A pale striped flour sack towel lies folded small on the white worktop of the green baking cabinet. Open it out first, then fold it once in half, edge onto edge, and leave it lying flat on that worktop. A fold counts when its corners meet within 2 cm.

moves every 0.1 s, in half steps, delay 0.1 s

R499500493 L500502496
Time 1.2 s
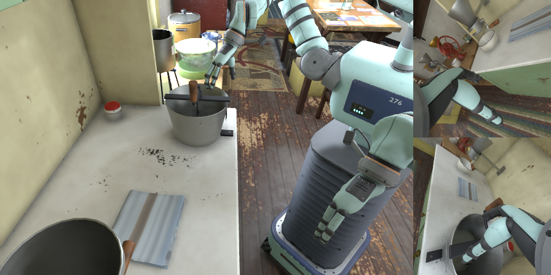C540 R515597431500600499424500435080t513490603i518589604m503590605e572544506 L565614319500600500577500564081t513510603i518411604m503410605e643602299

Rm500499500
R498500495i498500500m500484499
Ri496500500m500463488
Ri496500500m501452468
Ri497500500m502462462
Rm502482471
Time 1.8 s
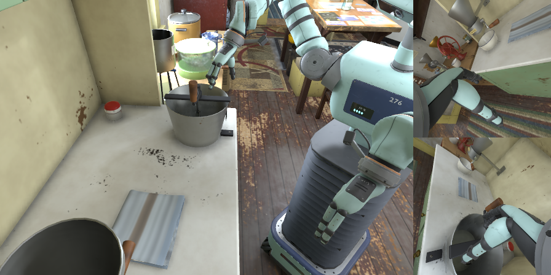C540 R515597432500600499424500435069t513490603i515589604m504555595e572544506 L565614319500600499577500564081t513510603i518411604m503410605e643602299

hold
Rm500498494
Rm500499496
R516498479499500497500t500506501i499495501m500500497e499510511
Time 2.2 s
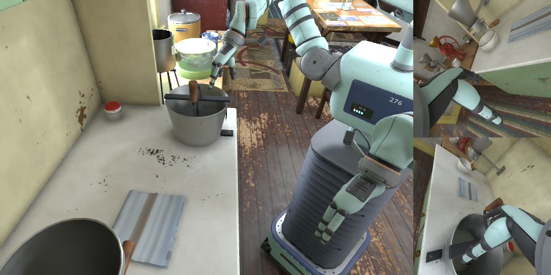C540 R515597432500600499424500435060t513490603i513589604m505537566e572544506 L565614319500600499577500564081t513510603i518411604m503410605e643602299

R544494453496500495500t500511501i499489501e483522514
R557492438494500494500t500512501i500488501e479520509
R560492433492500493500t500510501i500490501e478516499
R563492432492500493500t500509501i500491501m500500499e481508494
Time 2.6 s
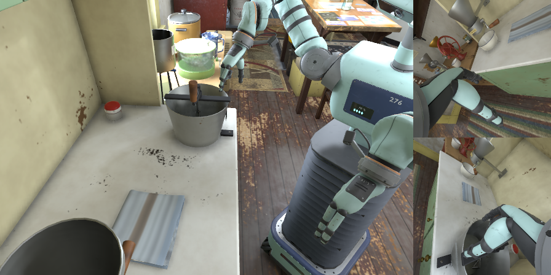C540 R523596424503600497424500435046t513499605i513579605m505537563e568546506 L565614319500600499577500564081t513510603i518411604m503410605e643602299

R561490435492500493500t500502500i500498500
R561490435491500491500t500502499i500498499e497484480
R561492435491500491500i500500499e493488480
R545494452494500494500t500502500i500497500e491498491
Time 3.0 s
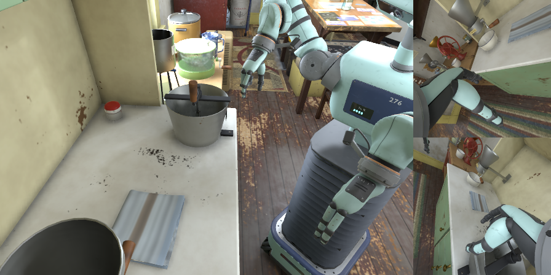C540 R539594409508599490424500435037t513505605i513573605m505537562e566541498 L565614319500600499577500564081t513510603i518411604m503410605e643602299

R518496476t501515499i501485499m500500498
Rt500501500i500500501m500500501
R497500496498500499500i500503500m500500501
hold
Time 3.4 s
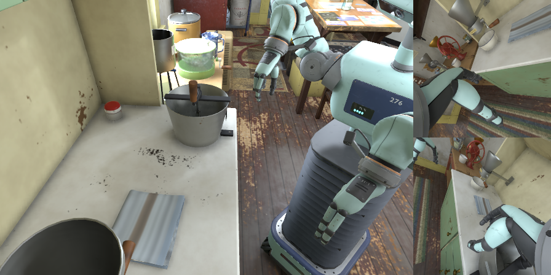C540 R543594405510599489424500435024t513513604i513564605m505537561e566540496 L565614319500600499577500564081t513510603i518411604m503410605e643602299

hold
R497500494
R492498498498504499500
R485496506494512494500
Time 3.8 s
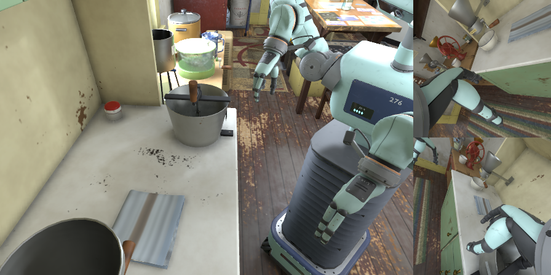C540 R543594405510599488424500435034t513507604i513572605m505537562e566540496 L565614319500600499577500564081t513510603i518411604m503410605e643602299

R478494511490518492500
R470496513487522491500e479548543
R467498514484526487500e470560545
R467504509485528482500e468566542
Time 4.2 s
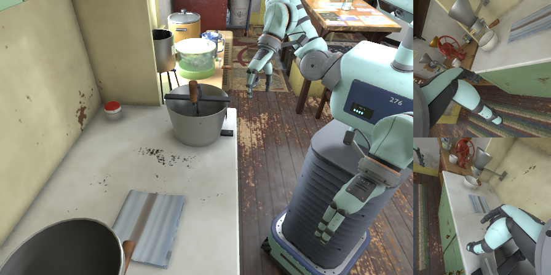C540 R538592409515596477415500447034t513507604i513572605m505537562e562548504 L565614319500600499577500564081t513510603i518411604m503410605e643602299

R470512500484528480500e458574531
R475520486486526476500e435596519
R484526475488522475500e438580500
R494532458493520476500 L497502496
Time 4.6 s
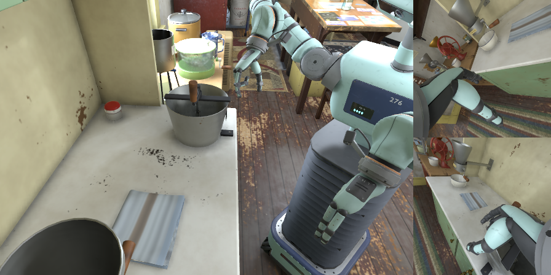C540 R533595411523590463407509463034t513507604i513572605m505537562e552563507 L565614319500600499577500564081t513510603i518411604m503410605e643602299

R506532448498518478500e462524470
R514532441503514486500e460516457
R522528435507510492500e461502447
R527524435510508499500e467488436
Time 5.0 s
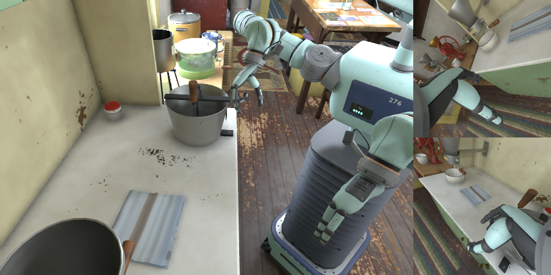C540 R534603400532585457406524476034t513507604i513572605m505537562e535573492 L565614319500600499576500564081t513510603i518411604m503410605e643602299

R528520438513508505500e473476433
R525514443514508512500e483466431
R523508451513506518500e493458442
R519502462511506522500e503456449
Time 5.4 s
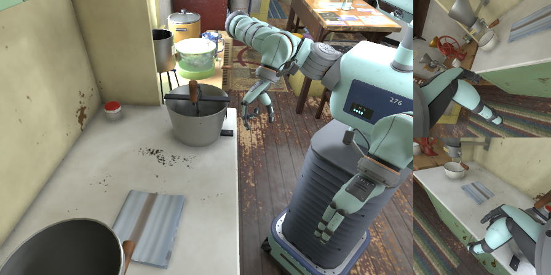C540 R539607388526589463404522483034t513507604i513572605m505537562e530568477 L565614319500600499577500564081t513510603i518411604m503410605e643602299

R512498470508508523500e508458461
R506496476505506521500e511464472
R502494483504504518500e511472483
R500494488504504514500e509478496
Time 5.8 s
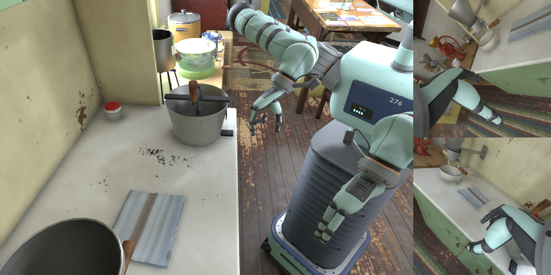C540 R541607382509594468401506489034t513507604i513572605m505537562e531559464 L565614319500600499577500564081t513510603i518411604m503410605e642602299

hold
R500500496
R500500496
hold
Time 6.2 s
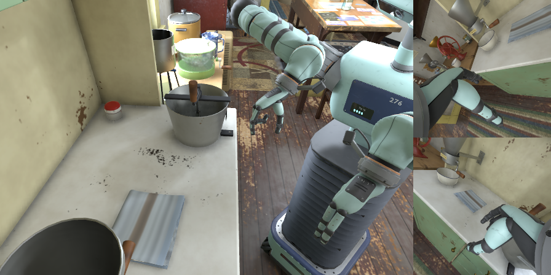C540 R541606381503595469400500491034t513507604i513572605m505537562e533555461 L565614319500600499577500564081t513510603i518411604m503410605e642602299

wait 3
R500502496
R499502493
hold
R500500496
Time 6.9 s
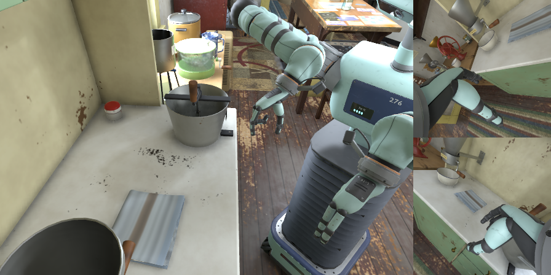C540 R541606381503595469400500491034t513507604i513572605m505537562e533555460 L565614319500600499577500564081t513510603i518411604m503410605e642602299

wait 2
R502498496 L500500496
Re501506519 Le488492500
R499500497499500502500 L499500497
R497500496e500516521 L499500497e484494496
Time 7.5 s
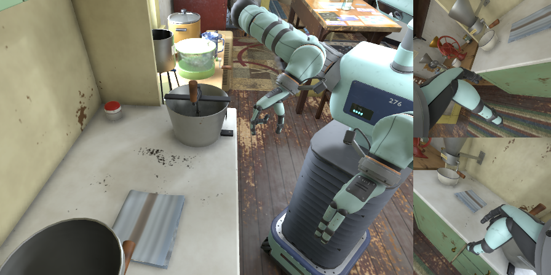C540 R541606381503595469400500491034t513507604i513572605m505537562e533555460 L565614319500600499577500564081t513510603i518411604m503410605e642602298

R500496496e500520521 Le482494495
Re498528520 Le482496492
Re498526520 L500496496e482492492
Re498530520 Le479496493
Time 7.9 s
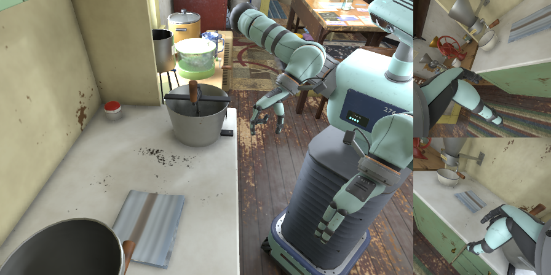C540 R541606381503595469400500491034t513507604i513572605m505537562e532559461 L565614319500600500577500564081t513510603i518411604m503410605e641603297

R501496498e498534520 Le479494493
Re498538517 Le479494493
Re497538514 Le481494494
Re497538514 Le481494497
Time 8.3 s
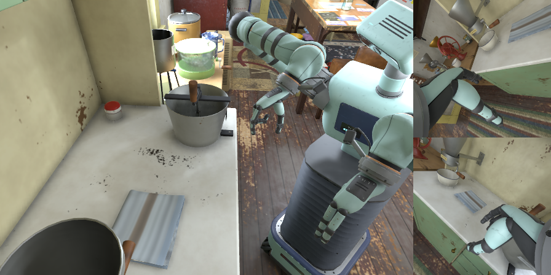C540 R541606381503595469400500491034t513507604i513572605m505537562e532565461 L565613319500600499577500564081t513510603i518411604m503410605e638604294

Re498538512 Le481494497
Re497540510 Le480496498
R500500496e495542509 Le482496499
Re496542507 Le481498501
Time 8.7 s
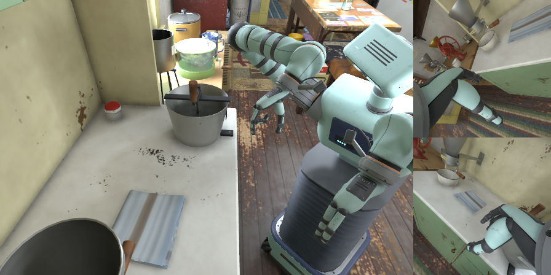C540 R541606381503595469400500491034t513507604i513572605m505537562e531573460 L565613319500600499577500564081t513510603i518411604m503410605e636605292

Re496540507 L499502497e483500502
R499502497e496534507 L499502497e485498503
Re496528507 L500502496e486498504
R500502496e496524507 Le488498505
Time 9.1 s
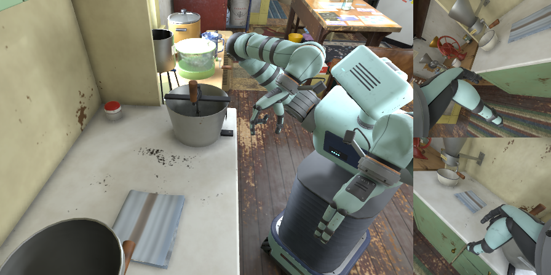C540 R541606381503595469400500491034t513507604i513572605m505537562e531580459 L565613319500600499576500564081t513510603i518411604m503410605e634607291

Re497520510
hold
hold
hold
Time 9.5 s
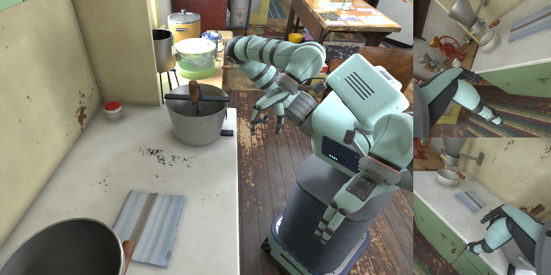C540 R541606381502595469400500491034t513507604i513572605m505537562e531583458 L565613319500600499577500564081t513510603i518411604m503410605e633607291

hold
hold
hold
R474522481503516499500
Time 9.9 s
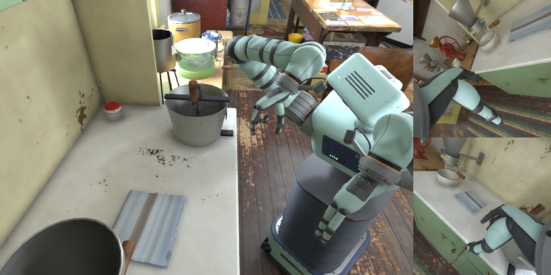C540 R541606381503595469400500491034t513507604i513572605m505537562e531583458 L565613319500600499577500564081t513510603i518411604m503410605e633607291

R449540465504532500500
R439546457504536500500
R439546457502536501500
R443546459502536501500e500498466
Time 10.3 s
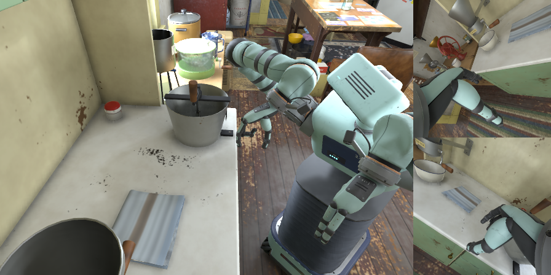C540 R530614374497596472401500513034t513507604i513572605m505537562e530582451 L565613319500600499577500564081t513510603i518411604m503410605e633608291

R443546459503536499500e517482466
R441544458502536501500e525474459
R440542460503536504500e527478451
R440544460504536502500e525486443
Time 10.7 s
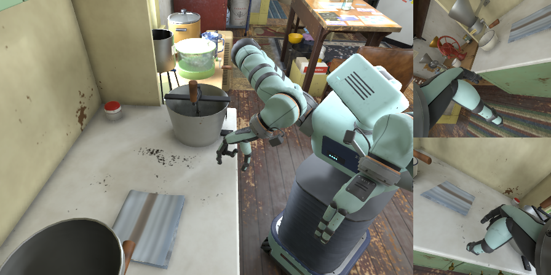C540 R516625365488597477410499543035t513507604i513572605m505537562e535577436 L565613319500600499577500564081t513510603i518411604m503410605e633607291

R438544459502536501500e520496435
R434542462501532503500e505514441
R433542463502524501500e490532449 L499504497
R430540466503516499500
